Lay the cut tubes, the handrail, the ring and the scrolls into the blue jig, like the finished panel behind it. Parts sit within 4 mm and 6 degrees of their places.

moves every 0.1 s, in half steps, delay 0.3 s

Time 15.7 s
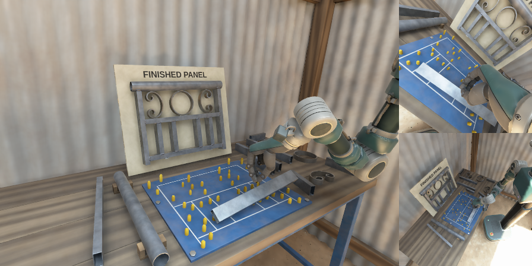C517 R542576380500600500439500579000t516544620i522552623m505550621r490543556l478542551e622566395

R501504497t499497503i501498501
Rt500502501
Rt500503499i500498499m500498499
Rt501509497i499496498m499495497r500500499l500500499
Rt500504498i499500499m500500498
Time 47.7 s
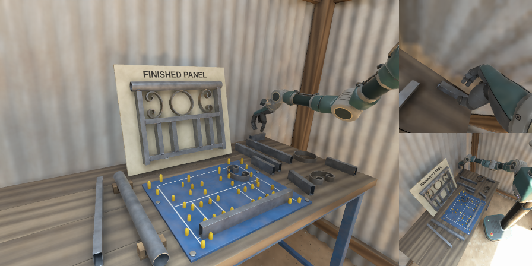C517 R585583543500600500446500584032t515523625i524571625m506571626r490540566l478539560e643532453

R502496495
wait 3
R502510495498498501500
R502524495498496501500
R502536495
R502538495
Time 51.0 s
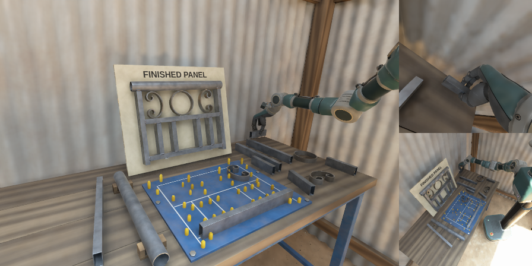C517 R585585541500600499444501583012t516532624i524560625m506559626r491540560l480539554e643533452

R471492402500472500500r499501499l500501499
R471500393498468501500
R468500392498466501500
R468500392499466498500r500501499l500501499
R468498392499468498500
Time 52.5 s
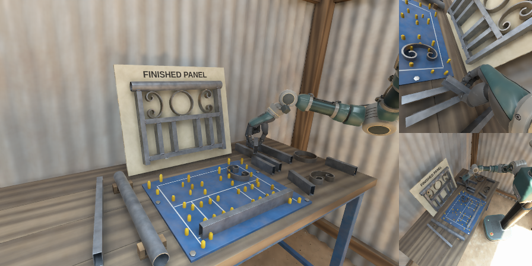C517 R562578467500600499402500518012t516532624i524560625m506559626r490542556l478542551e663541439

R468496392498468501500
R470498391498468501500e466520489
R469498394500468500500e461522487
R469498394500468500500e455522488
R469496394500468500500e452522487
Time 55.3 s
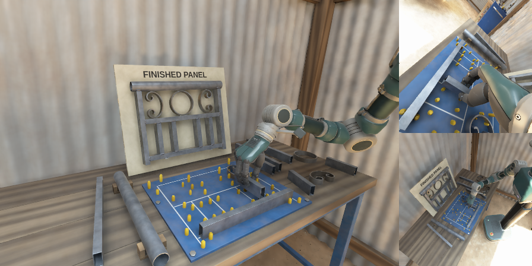C517 R541586399501600500415501448013t515532625i524560625m507560626r490543556l478542551e639554429

R503508494
R501508493t501516495
R498506492
R496506493
R501508497
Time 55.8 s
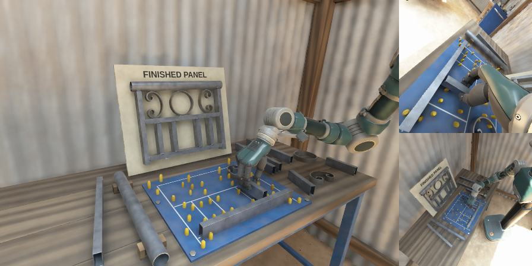C517 R542588397500600500416500446012t515532625i524559625m507560626r490543556l478542551e640555428

R502510499
R502510499
R501510497
hold
R504502498
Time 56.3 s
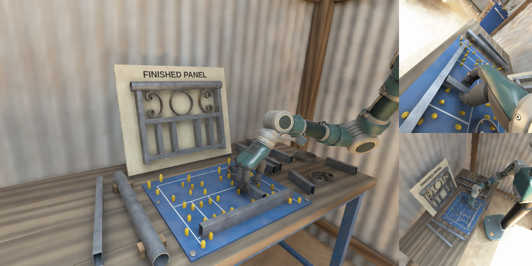C517 R542590397500600500416500447013t515532625i524560625m507560626r490543556l478542551e640555428

R502500499
hold
hold
Rt501508498i499496499m500496498
Rt501500500i500500501m500499500
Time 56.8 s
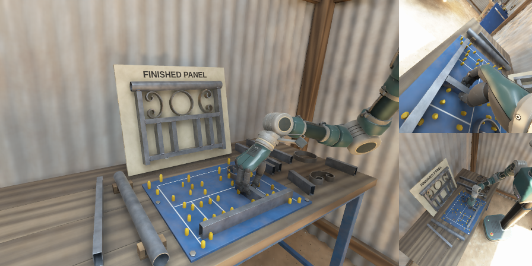C517 R542591397500600500415500447012t515532625i524560625m507560626r490543556l478542551e640555427

Rt500499500i500501500m500501500
Rt500498500i500501500m500502500
Rt500498500i500502499m500502500
Rt500497500i500503500m500503500
Rt500493499i500508499m500509499r500500503l500499503
R501500497t500495500m500507499r500499504
Ri500505500r501497505l501498506
Rm499501500r500498505l501499503
R501492497r500500504
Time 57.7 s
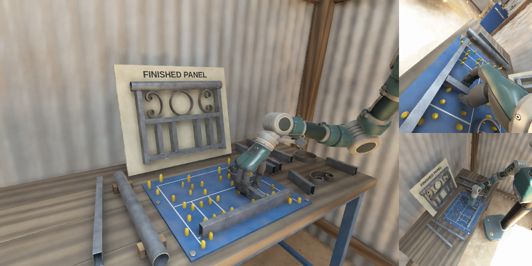C517 R542591397500600500416500447026t515526625i524566625m507567626r490543557l478541552e640555428

R501482497r500501503l500500502
R508466502r500500502
R521452509r500500502e513488516
R543456520t500499500i500501500m500501500l500500502e538482523
R566474532r500500501e566472530
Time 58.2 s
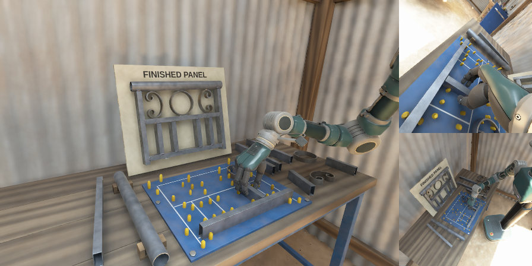C517 R542589397500600500416500446031t515524625i524570626m506570625r490541564l478540557e640555429

R585490543e592460534
R592498548l501500501e603446535
R595500548499498498500e606434531
R595500548e606424527
R595500548e604416519
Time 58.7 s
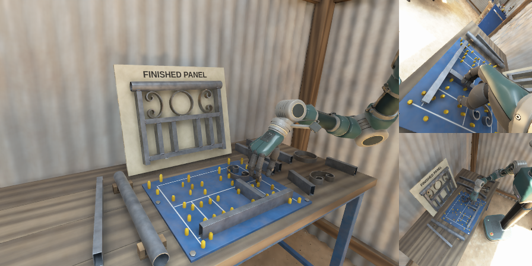C517 R558581406500600500415500447033t515523625i524571626m506570626r490541566l478540559e659546436

R595500548500500500500e600412507
R595500548e595418491
R595502548e589432472
R596502550e582450453
R597502552e574478430
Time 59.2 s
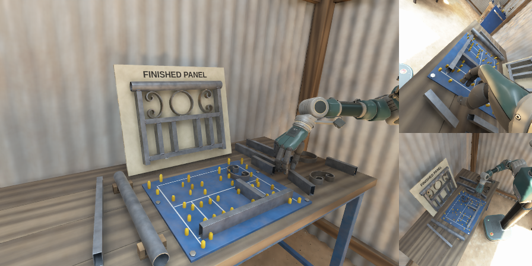C517 R583581419499600500416499446033t515523625i524571626m506570626r490541566l479539560e685525439

R595502553e560514406
R595502553e544538394
R596504550e526548397
R596504550e507552409
R594502551500498496500e494552426
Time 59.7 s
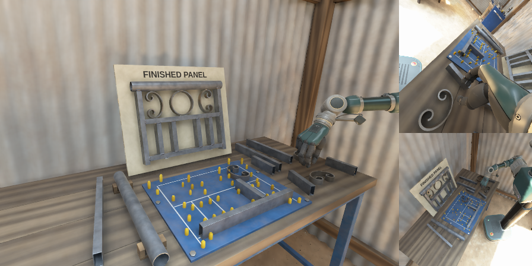C517 R608581433498600500416498446033t515523625i524571626m506570626r490541566l479539560e704522418

R596504550e493534449
R593504549e493524470
R589504547e493516483
R574504539e496506497
R557508528
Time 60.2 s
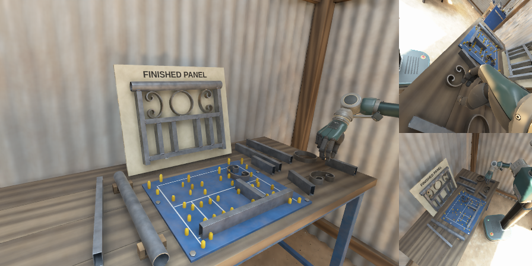C517 R634581447498600500416498446033t515523625i524571626m506570626r490541566l479539560e704532401

R535510518499500498500
R513510507
R501508502499500498500
hold
hold
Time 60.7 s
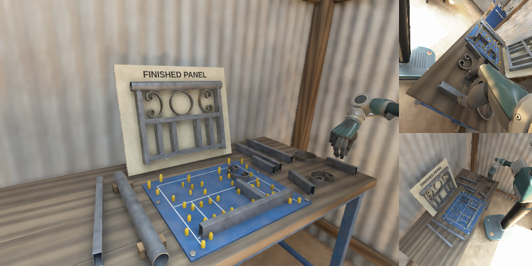C517 R649582455498600500416498446033t515523625i524571626m506570626r490541566l479539560e704532400

hold
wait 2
R496500497
R495500498
hold
hold
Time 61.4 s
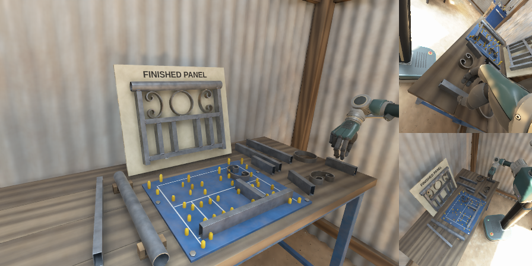C517 R650583456499600499416499446033t515523625i524571626m506570626r490541566l479539560e704532400

hold
R499510498
R500522496500502500500
R498534496
R497538499
R497532499
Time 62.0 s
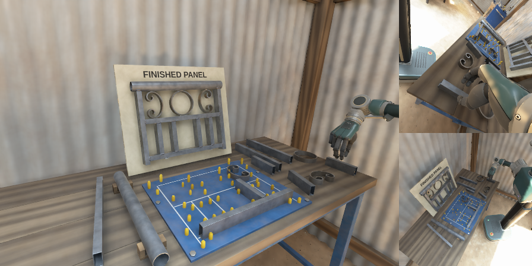C517 R649584456499600499416499446033t515523625i524571626m506570626r490541566l479539560e704532400

R497520499
R499508498
hold
hold
Rt500505500i500496500m500497500
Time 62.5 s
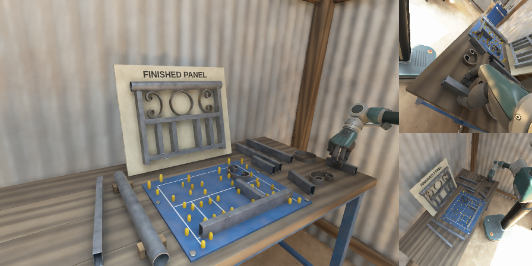C517 R649593455499600499416498446033t515523625i524571626m506570626r490541566l479539560e702535399

Rt500507500i500494500m500495500
Rm500495500
Rt500506500i499494500m500494500
Rt500506500i500494500m500495500
Rt500506500i500494500m500494500
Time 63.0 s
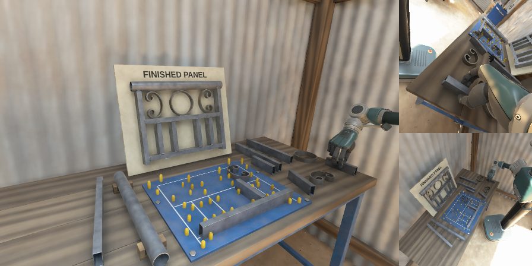C517 R650592455499600499416498446022t515529625i524566626m506566626r490541566l479539560e702535399

Rt500501500m500494500
Rt500505498i499497499m500498499
Rt500511496i499495498m500497497r500500499l500500499
Rt501518495i499494498m500496497r500500497l500500497
R497498499t501517494i499493497m500494497
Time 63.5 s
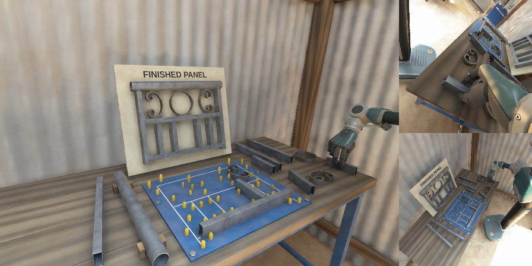C517 R650592455499600499416498446015t515531625i524560626m506560626r490541566l479539560e702535399

R497486499t502516495i498492497m500493497r500500497
R497468499r500500497l501501498
R494446497l501501498
R487434493r500500497l501501498
R467444482l500500498
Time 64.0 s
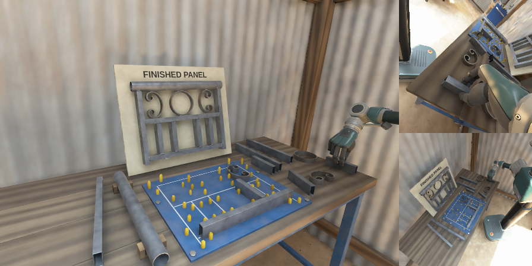C517 R650590456499600499416498446013t515534624i524561625m507562625r490541562l479540556e703534399

R443464472r500501497l500500498
R419482460
R405494452r500501498l500501498
R398498446502502499500
R396498447r500501498l500501498
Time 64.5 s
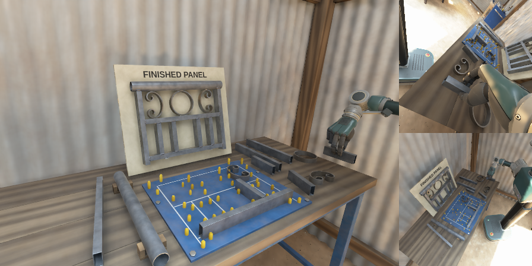C517 R639578450499600499416499446013t515534624i523561625m507562625r490541558l479541553e703533400

R396498447
R399498448
R399498448
R398498446
R398498446501502502500e438540529
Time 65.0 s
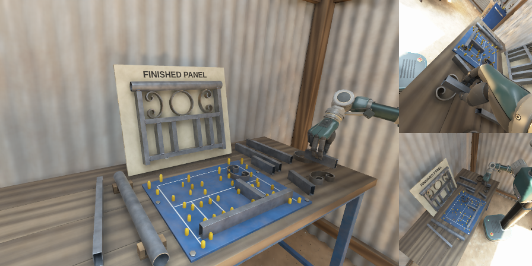C517 R614578438500600500415500447013t515534624i523561625m507562625r490542556l478542551e697539404

R398498446e429542525
R398498446e421542527
R399498448e415540524
R399498448
R401498447
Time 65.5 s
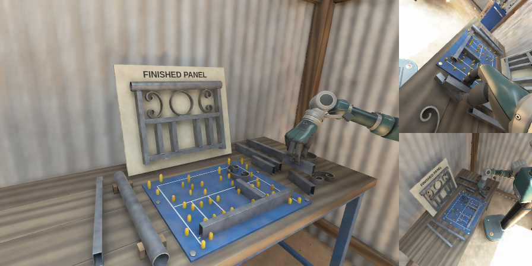C517 R587578424501600500415501447013t515534624i523561625m507562625r490542556l478542551e682548413

R406498449
R416502455499502503500
R438516466
R462530477e470516478
R484532488500500500500
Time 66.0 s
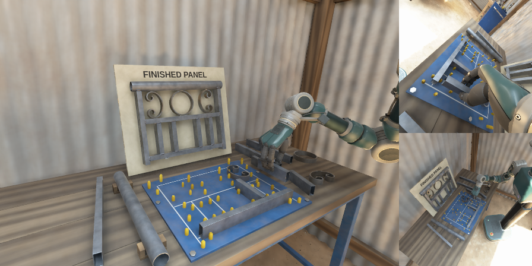C517 R561578411501600500415501447013t515534624i523561625m507562625r490542556l478542551e657558418

R497524495
R502512499
hold
hold
hold
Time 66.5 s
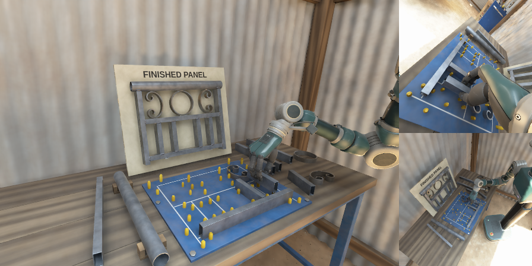C517 R554585407501600500415501448013t515534624i523561625m507562625r490542556l478542551e649561414

Rt503515495r499501500
R503498496
hold
R504498498
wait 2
R501498497
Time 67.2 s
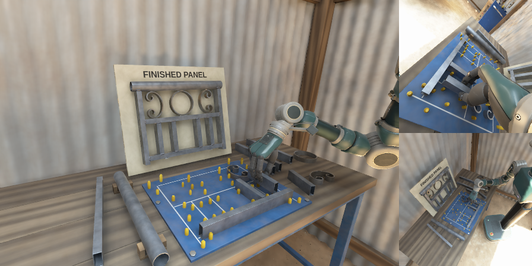C517 R554585407501600500415501448013t516534624i523561625m507561625r490543556l478542551e650561414

R502500495
R505502493
R506504490498500501500
R506504490
R504506491
R503510494
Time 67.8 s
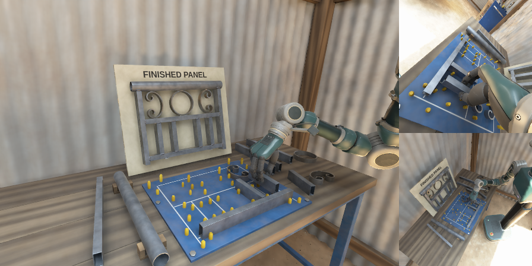C517 R555586406501600499415500448013t516534624i523561625m507561625r490543556l478542551e651561413

R502510495
R498506492
R498506492
R498506496
R502508499
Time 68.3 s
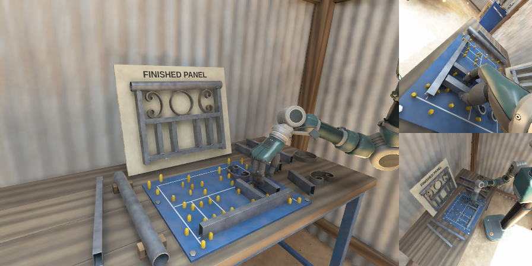C517 R555588405500600499415500448012t516534624i523561625m507561625r490543556l478542551e652562412

R502510499
R502510499
R502508499
hold
hold
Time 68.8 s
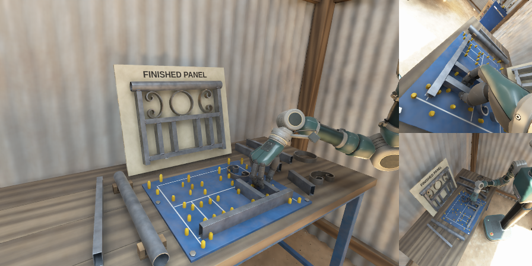C517 R555591405501600499415500448013t516534624i523561625m507561625r490543556l478542551e652562411

R501500497t501512496i500493498m499494498
Rt500504499i500497499m500498499
Rt500499500i500501500m500501500
Rt500499500i499502500
Rt500499500i499502500m500502500
Rt500498500i500502500m500502500
Rt500494500i500505500m500505500r500500501l500500501
Rt500493500i500506500m500506500r500497503l500498504
Rm500504500r500498506l500499503
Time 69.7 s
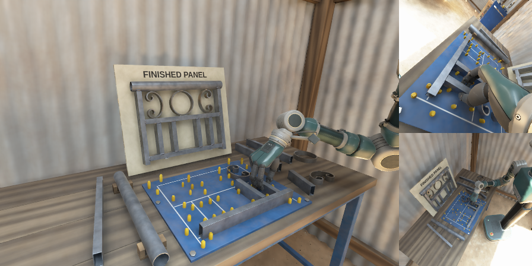C517 R555591405501600499415500448017t516531625i523563625m507563625r490543556l478542551e652562411

Ri500502500r500499504l501498505
Rr500500503l501500503
Rr500500502l500500503
Rr500500502l500500502
R502488499r500500502
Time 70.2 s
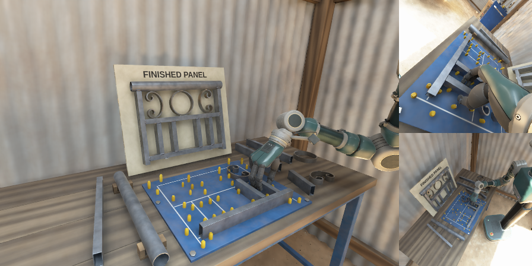C517 R555591405500600499415500448029t515525625i523569626m507569625r490541561l478540555e652562411

R502476499r500500502l501500501
R511460503r500500502l501500501
R525450509t500498500i500502500m500502500r500500502e515492510
R548460521501502502500t500493500i500507500m500508500l500499501
R570478532t500487500i500513500m500513500
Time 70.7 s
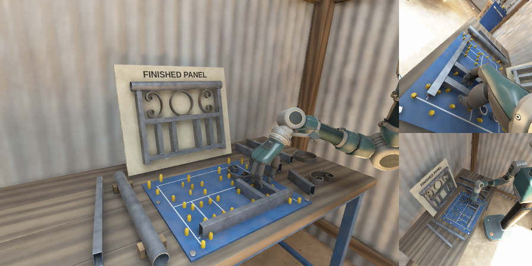C517 R555588405500600499415500448030t515524625i523569626m507569625r490541564l478540558e652562412

R586492540500502500500t500484500i500516500m500516500
R592496543500504500500t500482500i500517500m500517500e592464498
R595498544t500482500i500518500m500518500e594462488
R596498546500502500500t500482499i500517499m500518500e591456482
R594498547501502497500t500486498i500513498m499514500e584454479
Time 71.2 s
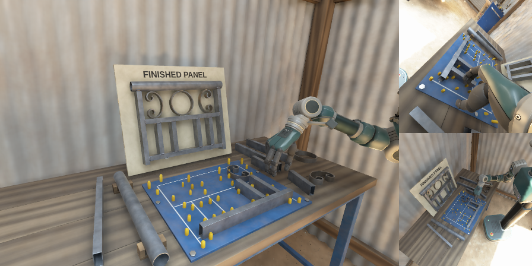C517 R574581414499600499413499450064t515508625i524587626m507587625r490541566l478539559e670555414

R594498547501504497500e576454472
R594498547e570456466
R596500546500504500500i500501500m500501500
R594500547
R594498547501502497500
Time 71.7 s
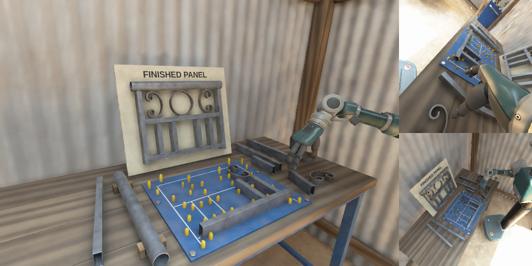C517 R600580427499600499412498453096t515488623i524605624m506606625r490541566l478539559e692543407

R594498547501502497500
R593500545502504499500e527476467
R594500547502504499500e508500461
R591498546499504498500e503504471
R585498543e502500487
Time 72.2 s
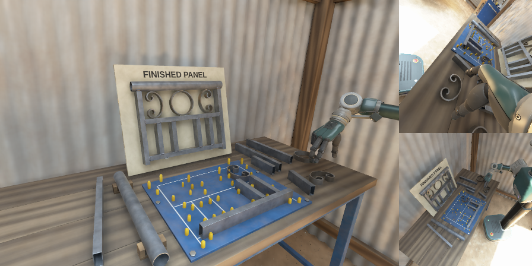C517 R625579440498600500411498455096t515488623i524606624m506606626r490541566l478539559e704533397

R577498540501502497500e495508491
R555500529e493512495
R532500517
R513500507
hold
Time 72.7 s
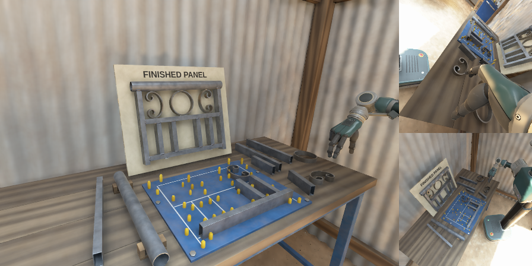C517 R646579450497600500409498458096t515488623i524606624m506606626r490541566l478539559e704534392

R499500498500502500500
hold
hold
hold
hold
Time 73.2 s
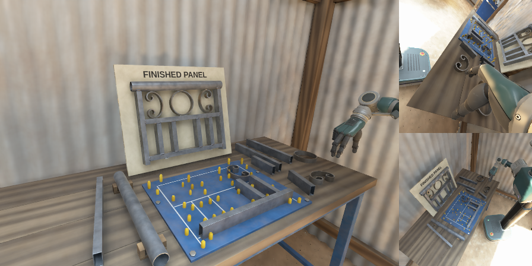C517 R649579452498600500409498458096t515488623i524606624m506606626r490541566l478539559e704535392

R496500500
R494500501
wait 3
B502503500
B508511500
B516524499
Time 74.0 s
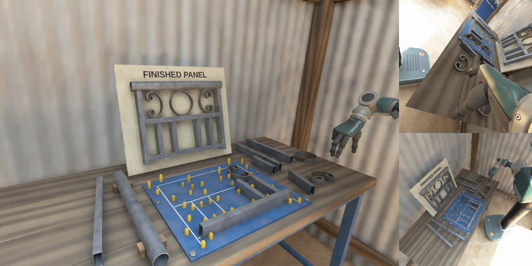C517 R648579452498600500409498458096t515488623i524606624m506606626r490541566l478539559e704535392

B525537498
B531545498
B533548499
B530545499
B526538498
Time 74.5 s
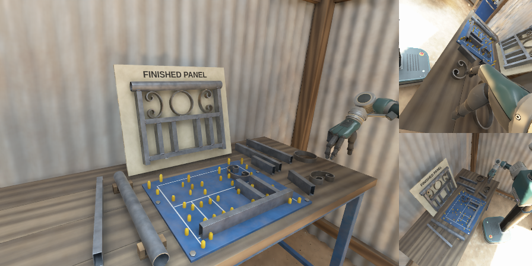C517 R635579443498600500409498459096t515488623i524606624m506606626r490541566l478539559e690535383

B518527498
B509514499
hold
hold
hold
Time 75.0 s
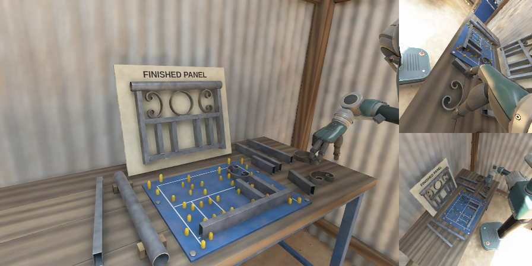C517 R616579431498600500409498459096t515488623i524606624m506606626r490541566l478539559e672535371

hold
hold
hold
hold
hold
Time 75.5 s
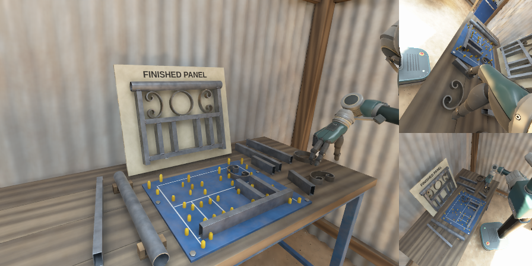C517 R618579431498600500409498459096t515488623i524606624m506606626r490541566l478539559e672535371

R497502499
R497518499
R497536499
R497548499499502498500
R498550501
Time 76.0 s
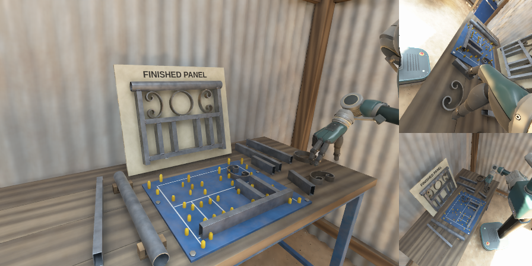C517 R618580431498600500409498459096t515488623i524606624m506606626r490541566l478539559e672535371

R500542500
R499530498
R497522499
R497522499
R497518499
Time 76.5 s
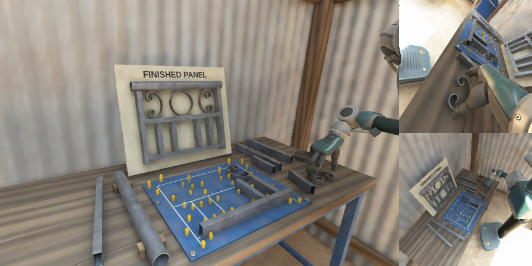C517 R618591431498600499408498460096t515488623i524606624m506606626r490541566l478539559e670538370

R499510498
R499504498
hold
hold
Rt500503501i500495501m500497500
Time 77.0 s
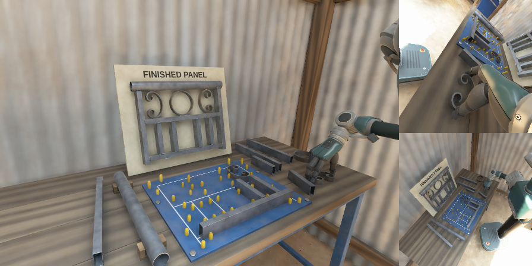C517 R618596431498600500408498460096t515488623i524606624m506606626r490541566l478539559e669539370

Rt500505501i500493501m500495500
Ri500496501
Rt500499500i500500501m500495500
Rm500495500
Rt500501501i500498501m500501500
Rt500518504i499492502m500497501r500500499l501500499
Rt500531504i499487502m500491500r500500497l501500497
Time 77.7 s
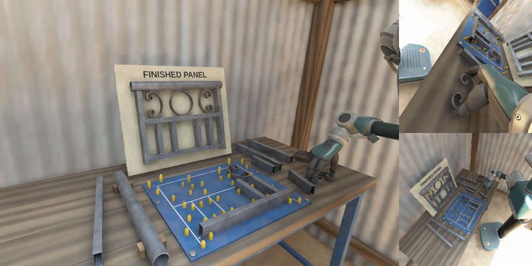C517 R618596431498600500408498460096t515489623i524604625m506601625r490541566l478539559e669539370

Rt501539503i499483503m500484500
R497498499i499482503m500483500r500500497
R497492499t501533502m500482500r500500497l501501497
R497478499i498481503
R496466497r500500497
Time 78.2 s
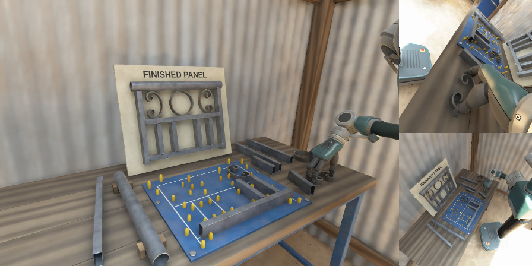C517 R618596431499600500408499460093t515494625i524602625m506601625r490540563l479539557e669539370

R491448496500502500500r500501497l500500498
R481436494500506500500
R458446489500514500500
R431468483500522500500m501482500r500501498l500501498
R406486478500528500500
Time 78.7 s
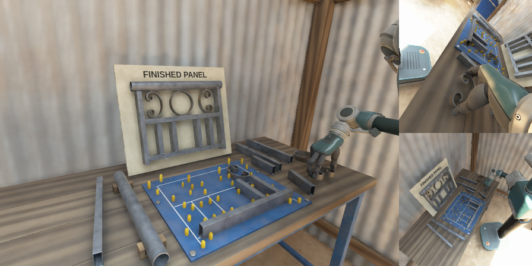C517 R617589431499600500408498461093t515494625i524602625m505601626r490541560l479540554e670537370

R394494476500532500500
R388496475501536502500r499501499l500501499e455546488
R387498473501536502500e448550488
R387498473501536502500e441550491
R387498473500536500500e434550493
